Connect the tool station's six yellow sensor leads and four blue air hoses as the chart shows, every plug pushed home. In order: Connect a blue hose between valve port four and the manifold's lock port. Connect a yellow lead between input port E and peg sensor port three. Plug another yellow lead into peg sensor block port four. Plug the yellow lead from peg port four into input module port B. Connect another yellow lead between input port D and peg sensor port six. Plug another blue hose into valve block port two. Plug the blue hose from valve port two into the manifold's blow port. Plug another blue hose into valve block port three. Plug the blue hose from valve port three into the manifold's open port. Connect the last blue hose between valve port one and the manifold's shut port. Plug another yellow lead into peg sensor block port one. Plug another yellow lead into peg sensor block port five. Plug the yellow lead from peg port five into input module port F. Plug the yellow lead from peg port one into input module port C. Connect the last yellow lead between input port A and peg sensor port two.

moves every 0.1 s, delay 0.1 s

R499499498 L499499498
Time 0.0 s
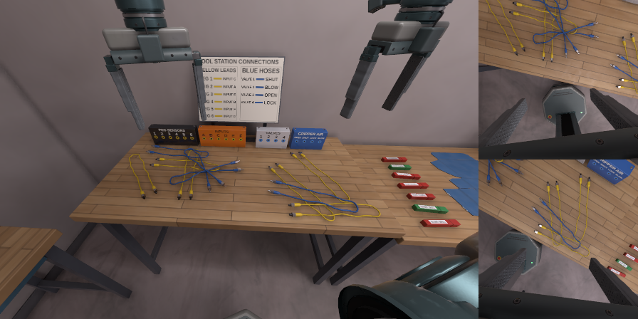C541 R580547346500600500595500532128e636498285 L460549336500600500595500532128e393496286 E482540

R499497498 L499497498
R499492498e499493502 L499492498e501494502
R499484499e499485502 L499485499e501487502
R499476498e499477502 L499477498e501479502
R499470498e498472501 L499470498e502474501
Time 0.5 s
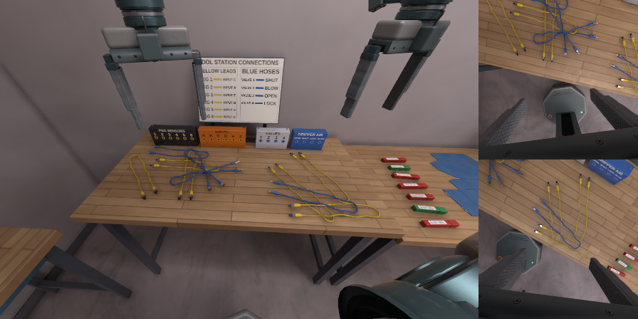C541 R579547346500600500595500532128e636497285 L460549336500600500595500532128e393495285 E482540

R499467498e497470501 L499467498e502472501
R499468498e498470501 L500468498e502472501
R500469498e498471502 L500470499e502473501
R500471499e498472502 L500471499e502474501
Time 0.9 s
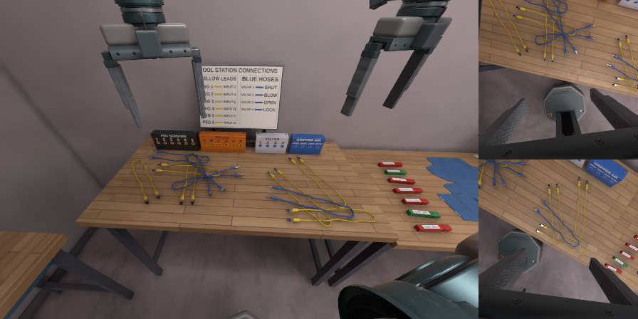C541 R579545346500600500595500532128e636496285 L460547336500600500595500532128e394494285 E482540

R500473499e499474502 L499473499e501475502
R499473499e499473502 L499473498e501475501
R499473498e499473502 L499473498e500475502
R499473498e499473502 L499473498e500474502
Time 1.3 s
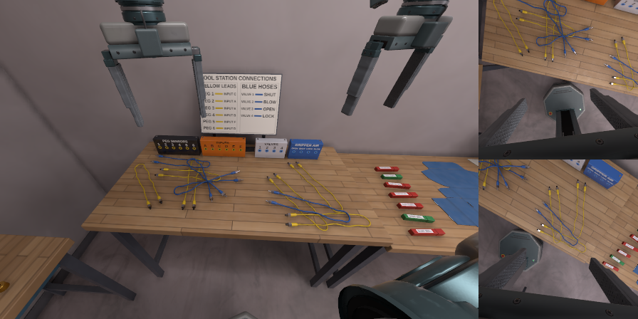C541 R579545346500600500595500532128e636496285 L460547336500600500595500532128e394494285 E482540

R499472498e499472502 L499472498e501474502
R499472498e499472502 L499472498e501474501
R499474498e499474502 L499475498e500475502
R499480498e501478503 L499481498e499479502
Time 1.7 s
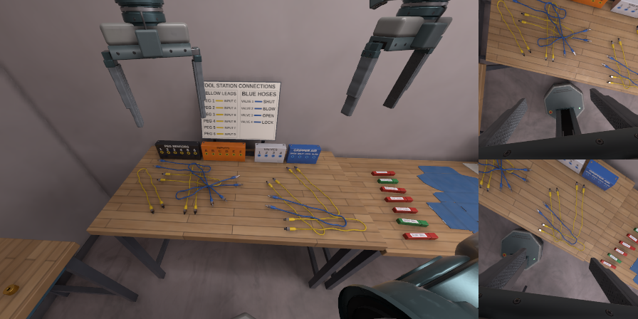C541 R579545346500600500595500532128e636496285 L460547336500600500595500532128e394495285 E482540

hold
hold
hold
L499498499
